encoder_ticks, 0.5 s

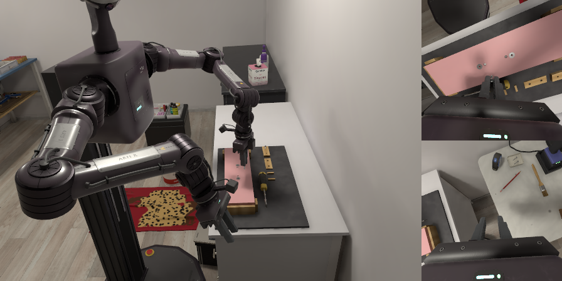R joints 73 77 -86 125 -64 -33 -40, 455 -306 222, 45 -8 -89, -17 -99 0, 26. L joints 74 43 -97 98 -74 -14 125, 447 185 120, 0 1 -100, 31 95 1, 8. Torso joints 808. Base. Camera 551 -907 863, -18 85 -50, 98 17 -7
2878,2927,1065,3474,1317,1678,1598,26,2893,2536,946,3158,1206,1889,3476,8,808,0,0,2048

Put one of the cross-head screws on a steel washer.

2879,2927,1066,3475,1316,1679,1598,26,2865,2486,941,3152,1219,1860,3692,6,808,0,0,2048
